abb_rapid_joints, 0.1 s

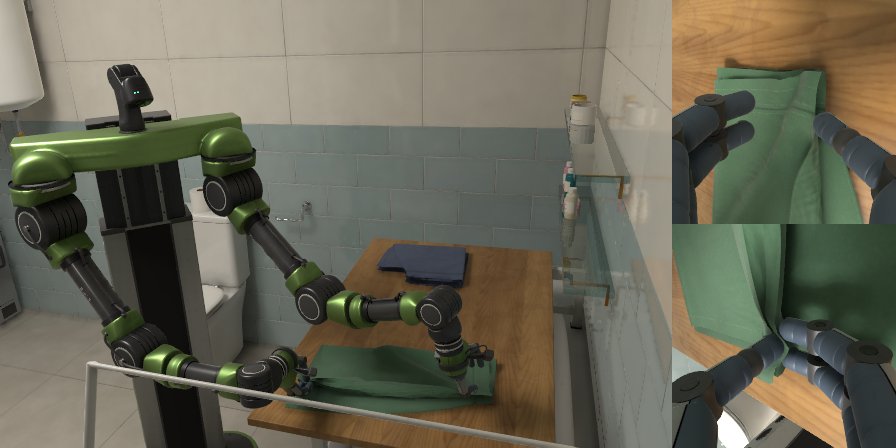R joints -38 31 67 81 -98 87, 398 282 37, -39 52 -76, 62 -46 -64, 0, tips 0 -9 144, 12 6 146, -12 5 146. L joints 28 45 65 -2 -96 100, 624 619 92, -24 62 -75, 60 -51 -62, 40, tips 0 29 145, 12 -28 146, -12 -28 146. Torso joints 517. Base. Camera 1560 -72 909, -87 34 -35, 39 92 -5
T_ROB_R: MoveAbsJ [-38.2,30.7,66.8,80.9,-97.9,87.5], vmax, fine, tool0;
T_ROB_R: g_MoveTo 0.0;
T_ROB_R: Set_thumb [0.0,-8.6,144.4];
T_ROB_R: Set_index [11.5,5.5,146.4];
T_ROB_R: Set_middle [-11.5,4.9,145.8];
T_ROB_L: MoveAbsJ [28.0,45.0,65.4,-2.2,-95.8,99.8], vmax, fine, tool0;
T_ROB_L: g_MoveTo 40.1;
T_ROB_L: Set_thumb [0.0,29.2,145.3];
T_ROB_L: Set_index [11.5,-27.9,146.4];
T_ROB_L: Set_middle [-11.5,-28.0,146.5];
Set_torso [517.4];
Set_base [0.0,0.0,0.0];

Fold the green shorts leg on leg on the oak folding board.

T_ROB_R: MoveAbsJ [-38.2,30.8,66.5,81.1,-99.0,87.2], vmax, fine, tool0;
T_ROB_R: Set_thumb [0.0,16.9,128.9];
T_ROB_R: Set_index [11.5,-15.9,134.9];
T_ROB_R: Set_middle [-11.5,-15.0,135.0];
T_ROB_L: MoveAbsJ [27.8,44.8,67.3,-1.5,-97.2,100.2], vmax, fine, tool0;
T_ROB_L: g_MoveTo 40.3;
T_ROB_L: Set_thumb [0.0,28.6,145.3];
T_ROB_L: Set_index [11.5,-28.0,146.3];
T_ROB_L: Set_middle [-11.5,-27.4,146.8];
Set_base [0.2,0.0,0.0];
